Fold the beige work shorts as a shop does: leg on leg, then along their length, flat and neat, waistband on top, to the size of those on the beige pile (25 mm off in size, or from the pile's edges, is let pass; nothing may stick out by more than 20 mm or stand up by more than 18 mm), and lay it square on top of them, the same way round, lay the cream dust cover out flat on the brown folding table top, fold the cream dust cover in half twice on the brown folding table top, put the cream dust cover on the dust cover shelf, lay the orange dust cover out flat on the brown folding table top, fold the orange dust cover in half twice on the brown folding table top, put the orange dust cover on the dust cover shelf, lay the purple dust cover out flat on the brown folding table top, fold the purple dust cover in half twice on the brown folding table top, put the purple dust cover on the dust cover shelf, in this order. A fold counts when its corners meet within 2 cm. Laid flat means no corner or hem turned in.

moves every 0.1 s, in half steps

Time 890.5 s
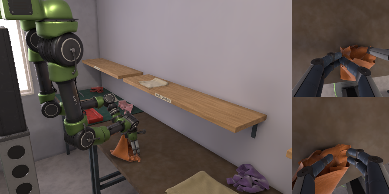C520 R482697551518598498520494402042t500470645i512530647m488528647e426626466 L462683582531594513537500407000t500505646i512496647m488494648e361626551

Rt500490500i500509500m500512500
Ri500504500
hold
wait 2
R501502494500512500500t500508500i500491500m500491500
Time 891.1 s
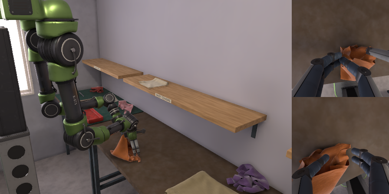C520 R482697551518598498520494402055t500463645i512536647m488535647e426626466 L462683582531594513537500407000t500505646i512496647m488494648e361626551

R504506492501526502500t500502500i500498500m500498500
R505510489501536502500t500507499i500494499m500494499
R506512488501540502500t500505500i500494500m500494500
R505512486501542502500i500495500m500495500
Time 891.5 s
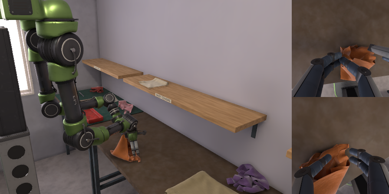C520 R483698550517598495505494400042t500470645i512529646m488529646e425626466 L462683582531594513537500407000t500505646i512496647m488494648e361626551

R505512486501542502500t500500501i500499500m500499500
R505514486502542503500t500507499i500495499m500495499
R508514487502542503500t500502500i500498500m500498500
R508512487501542502500t500506498i500495499m500496499
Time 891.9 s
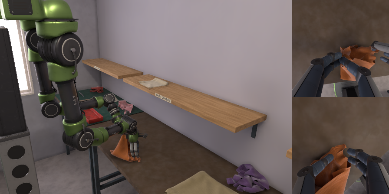C520 R484700548514599492482495402033t500475645i512525646m488525646e425626465 L462683582531594513537500407000t500505646i512496647m488494648e361626551

R509512489501540502500t500499500i500501500m500501500
R504516492500530500500i500501500
R501520494m500501501
R500524497
